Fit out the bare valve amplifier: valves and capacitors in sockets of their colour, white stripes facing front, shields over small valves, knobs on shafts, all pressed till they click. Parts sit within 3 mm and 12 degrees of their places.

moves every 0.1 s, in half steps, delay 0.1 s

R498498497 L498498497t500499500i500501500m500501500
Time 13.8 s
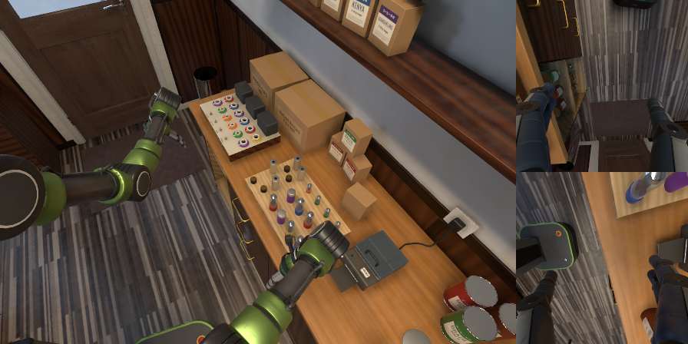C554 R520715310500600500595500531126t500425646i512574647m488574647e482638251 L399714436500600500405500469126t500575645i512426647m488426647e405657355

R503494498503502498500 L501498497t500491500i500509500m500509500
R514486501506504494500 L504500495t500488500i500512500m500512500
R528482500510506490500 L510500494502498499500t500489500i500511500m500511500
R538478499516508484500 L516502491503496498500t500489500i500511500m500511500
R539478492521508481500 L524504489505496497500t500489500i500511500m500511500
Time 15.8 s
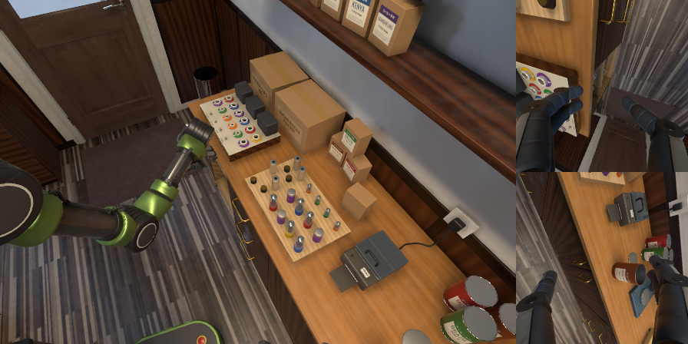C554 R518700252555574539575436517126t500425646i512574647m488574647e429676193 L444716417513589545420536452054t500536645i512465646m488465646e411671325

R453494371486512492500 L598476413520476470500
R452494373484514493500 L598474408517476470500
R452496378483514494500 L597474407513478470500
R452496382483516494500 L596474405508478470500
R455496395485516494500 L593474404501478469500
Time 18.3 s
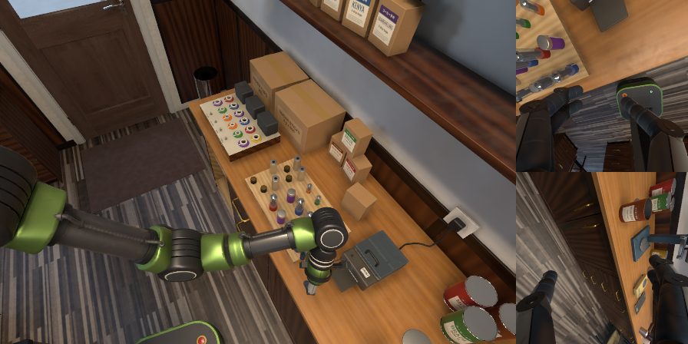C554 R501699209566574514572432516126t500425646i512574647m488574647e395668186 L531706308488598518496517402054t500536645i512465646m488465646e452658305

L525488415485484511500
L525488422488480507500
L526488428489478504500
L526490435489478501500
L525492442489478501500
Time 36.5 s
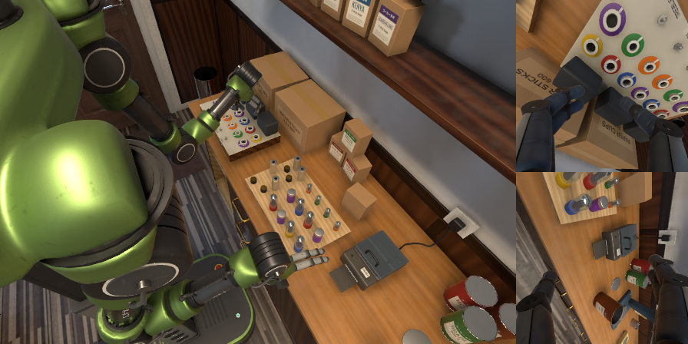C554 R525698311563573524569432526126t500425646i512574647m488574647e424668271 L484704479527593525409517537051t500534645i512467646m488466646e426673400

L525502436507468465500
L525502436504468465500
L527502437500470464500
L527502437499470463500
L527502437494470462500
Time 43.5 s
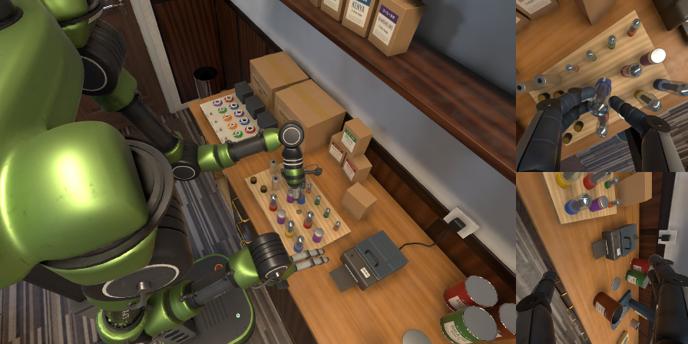C554 R525698311563573525569432526126t500425646i512574647m488574647e424668271 L527706383527596506482512402019t500518644i512483646m488480646e433673386

L436484549515526468500
L434494555519528469500
L437498560522528472500t500473486
L443498562527528475500t500478490i500519492m500521492
L448498566530528478500t500481492i500516493m500518493
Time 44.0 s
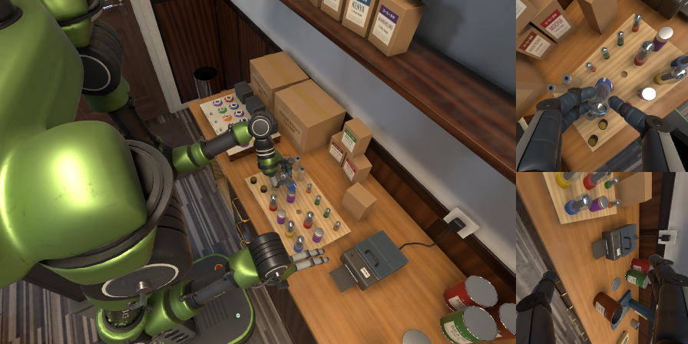C554 R525698311563573525569432526126t500425646i512574647m488574647e424668271 L514704397552585512466533412019t500518644i512483646m488480646e413676385

L452498567533526480500
L455500566536526483500
L458498566540526488500t500478490i500519492m500520492
L459498567541526494500t500475488i500521491m500523491
L461498569541524499500t500472486i500524489m500525489
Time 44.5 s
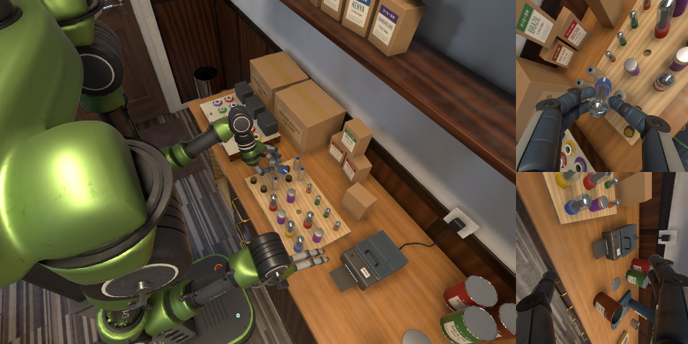C554 R525698311563573525569432526126t500425646i512574647m488574647e424668271 L505704412563574522454559433019t500517644i512483646m488480646e402675381

L461498569542524502500
L462498567541524507500t500473486
L464498568541522509500
L465498567540522514500
L465498567539522515500
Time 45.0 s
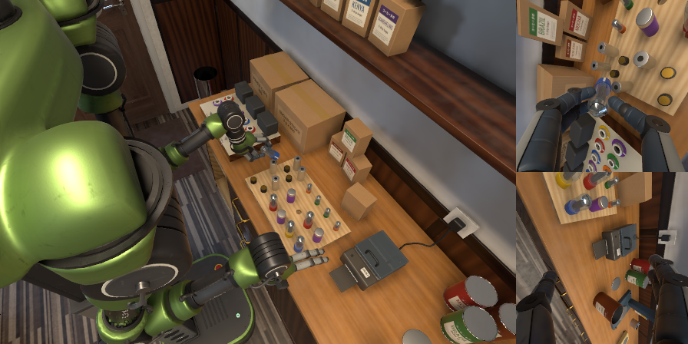C554 R525698311563573525569432526126t500425646i512574647m488574647e424668271 L497703427564570532440571463019t500517644i512483646m488480646e398675378

L465498567538522520500
L465498567535522523500
L466496565533524526500
L466496565532524528500
L466496565528524530500
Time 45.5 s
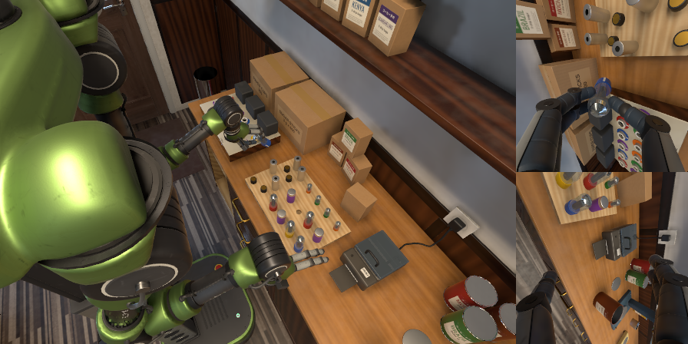C554 R525698311563573525569432526126t500425646i512574647m488574647e424668271 L490703441559572538426566490019t500517644i512483646m488480646e400675378

L466496565525524533500
L467496568521524535500
L468496566517526536500
L468496566513526536500
L468496566509528537500
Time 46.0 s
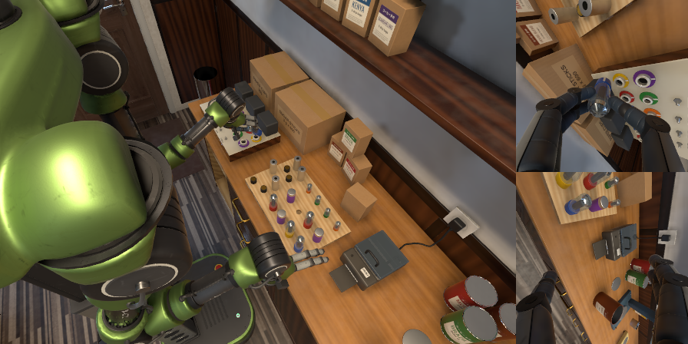C554 R525698311563573525569432526126t500425646i512574647m488574647e424668271 L483703455547580538412545515019t500517644i512483646m488480646e407676382

L468496566506528538500
L469494565501528537500
L468494564497528536500
L468494564494530536500
L468496566490530535500
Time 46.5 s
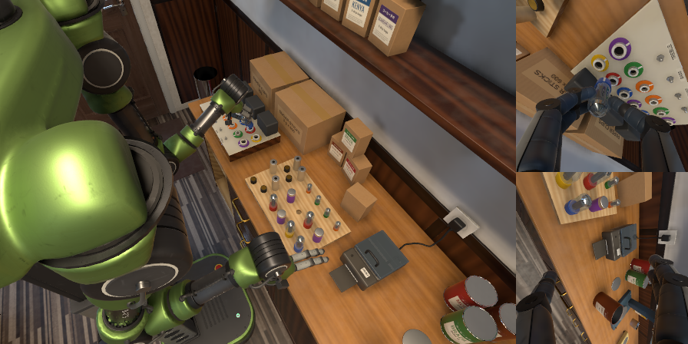C554 R525698311563573525569432526126t500425646i512574647m488574647e424668271 L476702470531590529409520535019t500517644i512483646m488480646e416675390

L467496568488532534500
L466494572486534530500
L463494575486536527500
L461494581486536524500
L460496586484538523500
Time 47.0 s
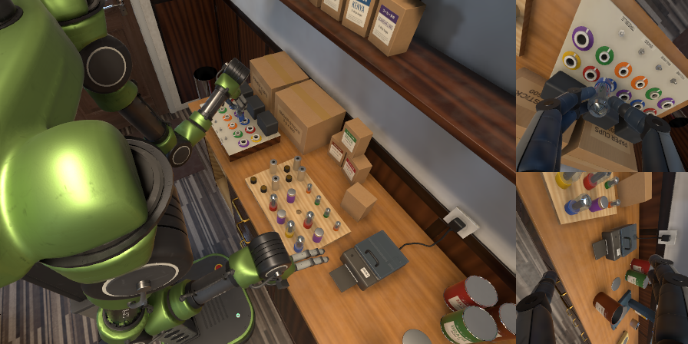C554 R525698311563573525569432526126t500425646i512574647m488574647e424668271 L469702486515598513418506557019t500517644i512483646m488480646e424672403

L461494594485540519500
L462494603485540516500
L468494615487540513500
L474494620490540510500
L485498613493536505500
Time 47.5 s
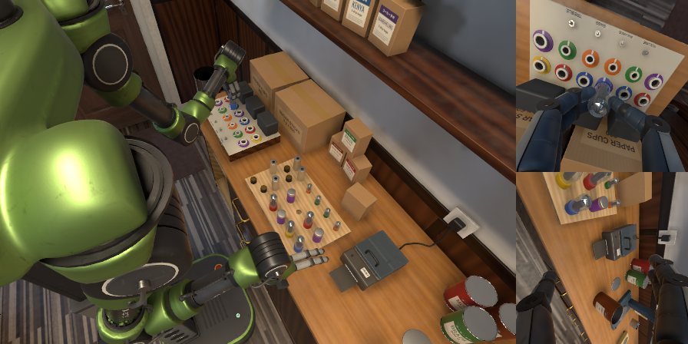C554 R525698311563573525569432526126t500425646i512574647m488574647e424668271 L461701508505600498438505578019t500517644i512483646m488480646e429665422

L491502598496528502500
L497514572499520502500t500474488
L500524546500512500500
L501530521
L501528506
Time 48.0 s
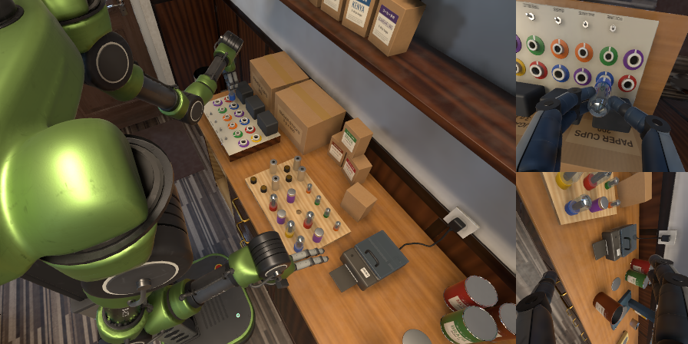C554 R525698311563573524569432527126t500425646i512574647m488574647e424668271 L460705524503600494450507586019t500518644i512483646m488480646e432658434

L500518500
hold
hold
hold
hold
hold
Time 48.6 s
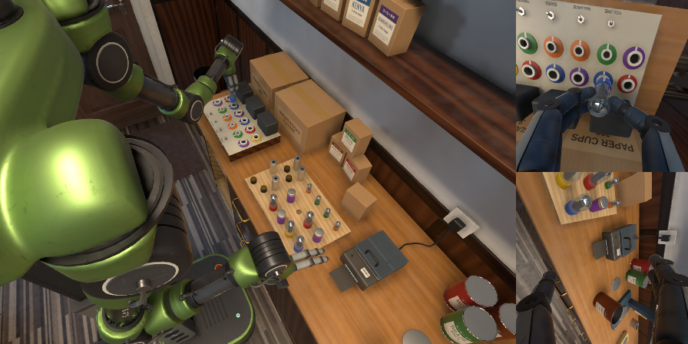C554 R525698311563573524569432527126t500425646i512574647m488574647e424668271 L460708524503600495450506587019t500518644i512483646m488480646e431658433

hold
L499496494
hold
hold
L501496496
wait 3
L501508498500502500500
L502518497
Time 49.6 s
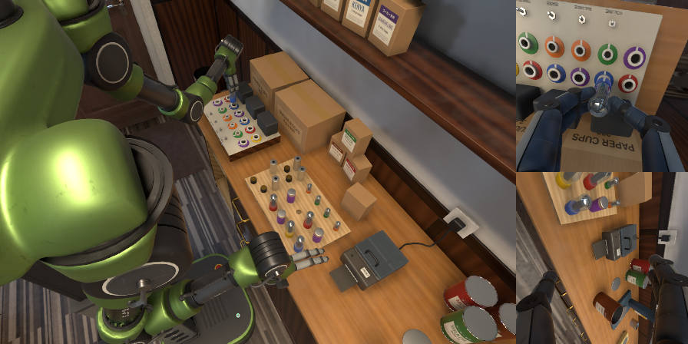C554 R525698311563573524569432527126t500425646i512574647m488574647e424668271 L460708524503600495450506587019t500518644i512483646m488480646e431658433

L502522497
L501520498
L498518499
L498516499
L498518499
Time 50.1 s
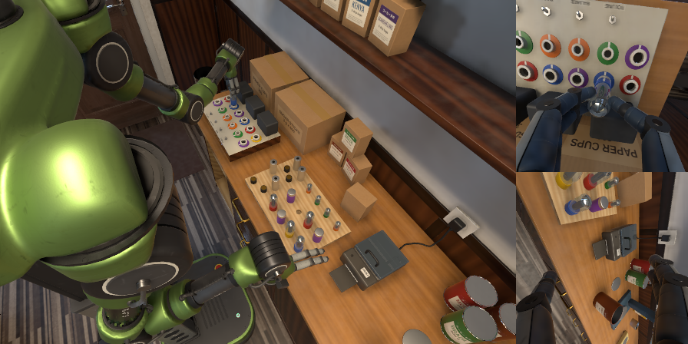C554 R525698311563573524569432526126t500425646i512574647m488574647e424668271 L461712524503600495451506587019t500518644i512483646m488480646e432658433

L498522499
L497528498500500500500
L497530498
L497530498t500472485i500522491m500524490
L497524498
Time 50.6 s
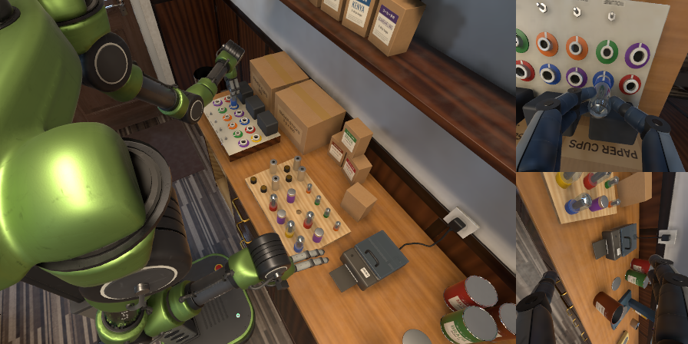C554 R525699311563573525569432526126t500425646i512574647m488574647e424668271 L461714524503600495451506587019t500518644i512483645m488481646e432658434

hold
hold
hold
L498506496
L498494496
L500492497
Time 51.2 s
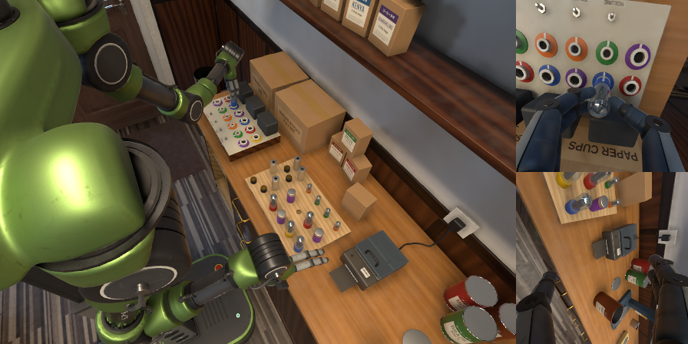C554 R525699311563573525569432526126t500425646i512574647m488574647e424668271 L461714524503600495451506587019t500517643i512483645m488480646e432658433

hold
hold
hold
hold
hold
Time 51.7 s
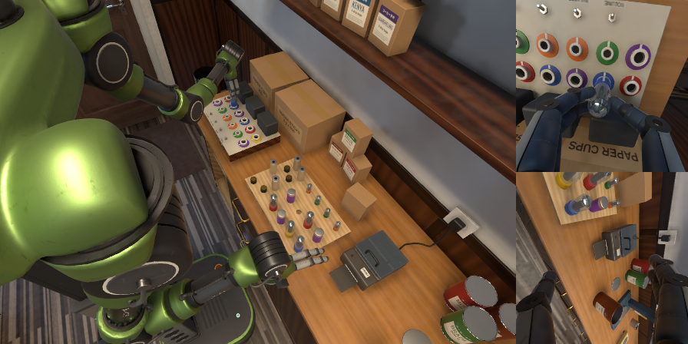C554 R525698311563573524569432526126t500425646i512574647m488574647e424668271 L461714524503600494451506587019t500517643i512483646m488480646e432658433

L498496499t500485494i500512496m500513496
L498498499t500501500i500501500m500501500
Lt500502500i500499500m500499500
L498496499t500502500i500498500m500498500
L500482497t500502500i500496500m500497500
L499464494t500508500i500490500m500492500
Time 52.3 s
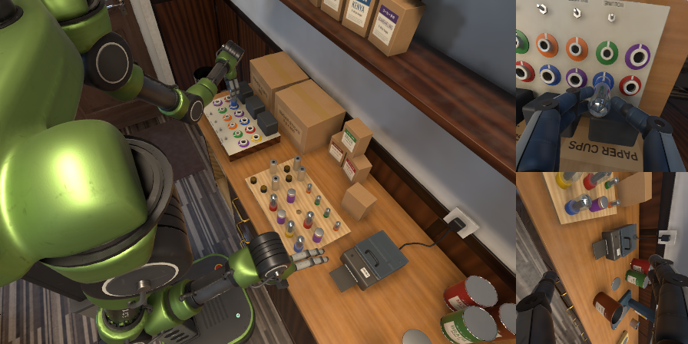C554 R525698311563573524569432526126t500425646i512574647m488574647e424668271 L461713524503600495451506587026t500521644i512479646m488477647e432658433

L504448482503494500500t500514501i500484500m500486500
L509440466503488500500i500488500m500490500
L520446436504478498500t500508501m500495500
L529458411502472497500
L537476389507466495500
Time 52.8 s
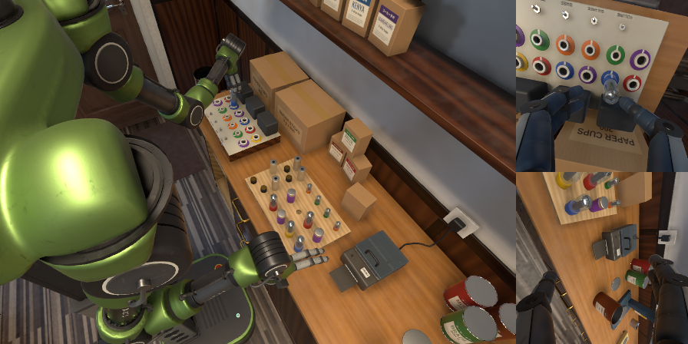C554 R525698311563573524569432527126t500425646i512574647m488574647e424668271 L465702514505600498440504580052t500535645i512465646m488466647e432662427

L541490377509462492500
L540498376511458489500
L537502382512458484500
L534504392515458481500
L531506400516460477500
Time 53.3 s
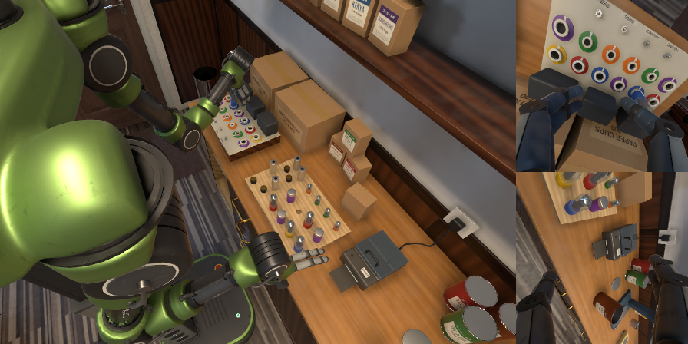C554 R525698311563573524569432526126t500425646i512574647m488574647e424668271 L473701491513599510421504561053t500535645i512465646m488466647e429670409

L528506407515462474500
L527506411515466471500
L526504416512468469500
L523504419512468466500
L522504423509468463500
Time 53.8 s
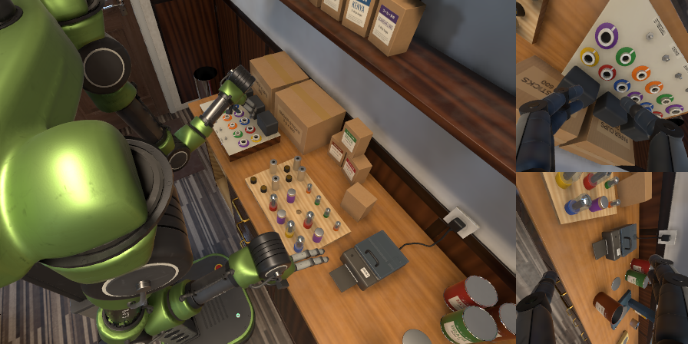C554 R525698311563573524569432526126t500425646i512574647m488574647e424668271 L479702473529592527409517539053t500535645i512465646m488466647e420675394

L522504423506470464500
L521504425501470463500
L521504425499472463500
L522504423494472462500
L524504425490472461500
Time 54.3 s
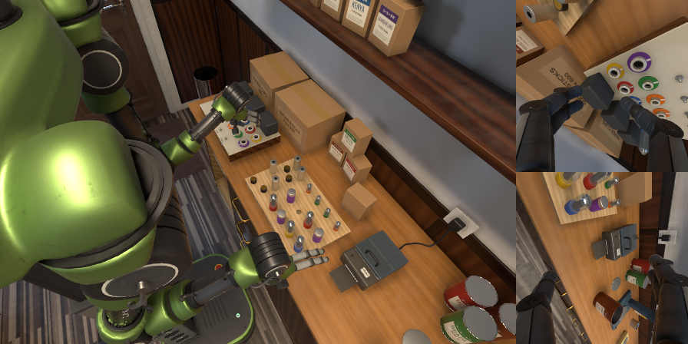C554 R525698311563573524569432526126t500425646i512574647m488574647e424668271 L485703456545581537411541519053t500535645i512465646m488466647e409676383

L524504422484474462500
L524504422480474464500
L525504423475474467500
L526504421470474471500
L526504421467476474500
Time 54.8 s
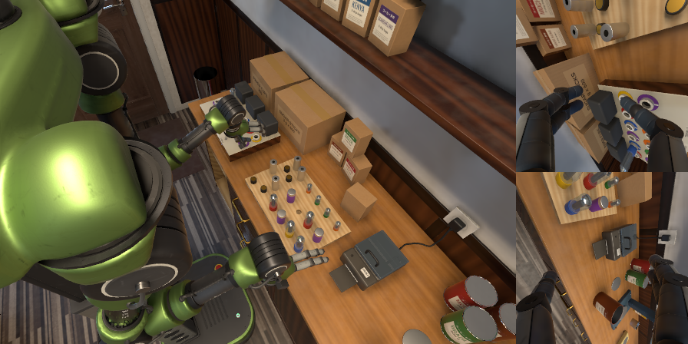C554 R525698311563573524569432526126t500425646i512574647m488574647e424668271 L491704440558573537423564493053t500535645i512465646m488466647e401675379

L526504421465476477500
L526504421462476480500
L526502421461476482500
L526502421461478482500
L528502423461478485500
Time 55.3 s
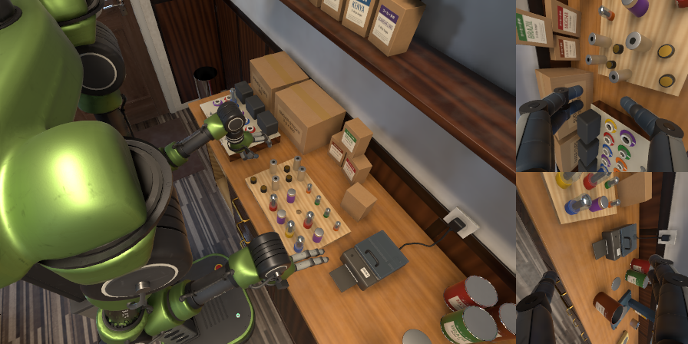C554 R525698311563573524569432526126t500425646i512574647m488574647e424668271 L497705422562573529438568462053t500535645i512465646m488466647e398675378

L528502423460476489500
L529502421459476493500
L530502420458476498500
L532502418458476502500
L530502417458476508500
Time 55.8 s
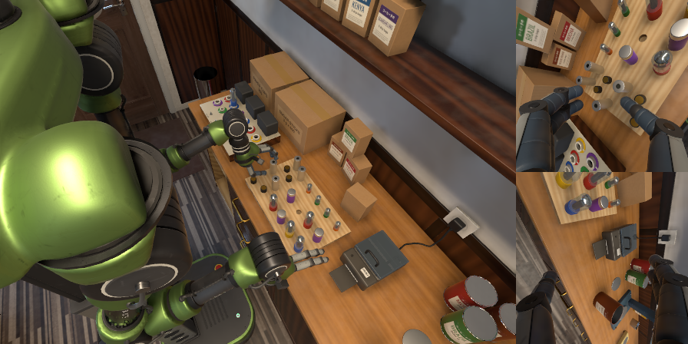C554 R525698311563573524569432526126t500425646i512574647m488574647e424668271 L504706405561577518451555432053t500535645i512465646m488466647e399675380

L530502417460476512500
L531502415464476517500
L531502415467474522500
L533502416472474526500
L533502416474474530500
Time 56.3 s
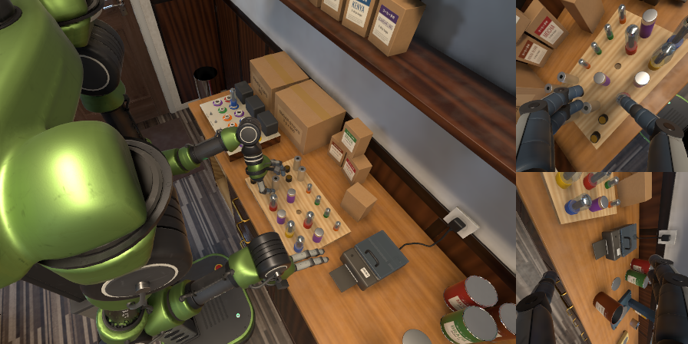C554 R525698311563573524569432526126t500425646i512574647m488574647e424668271 L511707386547588508461529412053t500535645i512465646m488466647e409676383

L533502416478474534500
L534502415483476538500
L533504414489476540500
L533506414493476538500
L532508418497478536500
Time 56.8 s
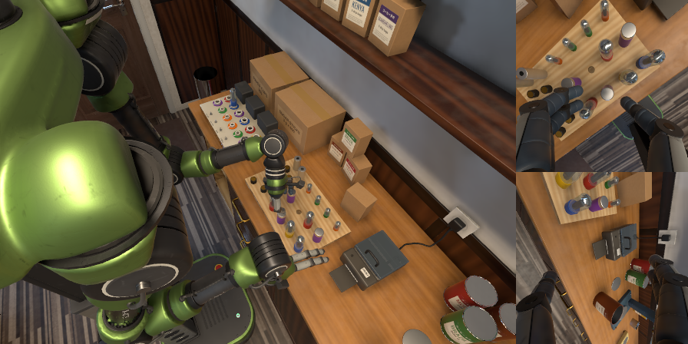C554 R525699311563574524569432526126t500425646i512574647m488574647e424668271 L519708366518598504476509403053t500535645i512465646m488466647e427674383

L527510427500482533500
L519518446500488526500
L513524464502492517500
L505528481501496508500
L501528493
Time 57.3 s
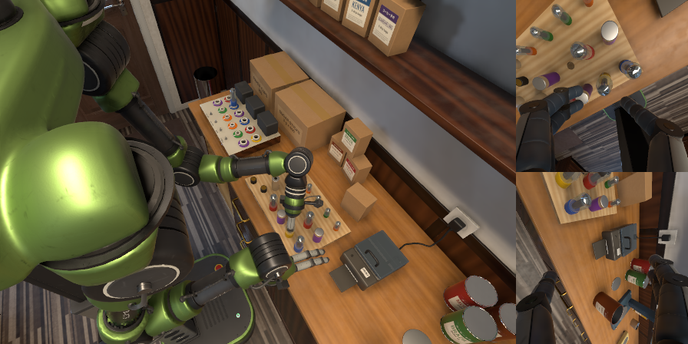C554 R525699311563574525569432526126t500425646i512574647m488574647e424668271 L522713356502600506482506402053t500535645i512465646m488466647e440671380

L497520500
L497510500500500500500
hold
hold
hold
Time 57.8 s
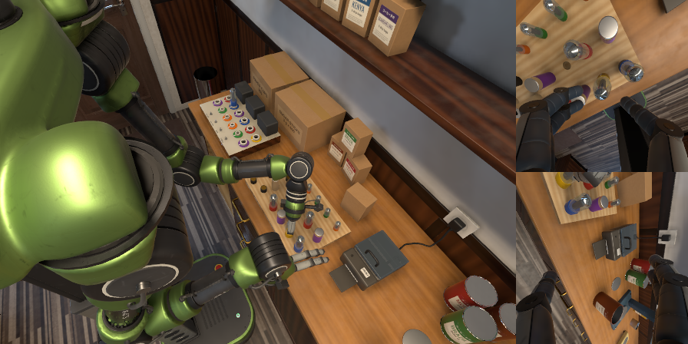C554 R525699311563574525569432526126t500425646i512574647m488574647e424668271 L522715356501600506482506402053t500535645i512465646m488466647e440671380

hold
hold
L496500502
hold
hold
L498498503
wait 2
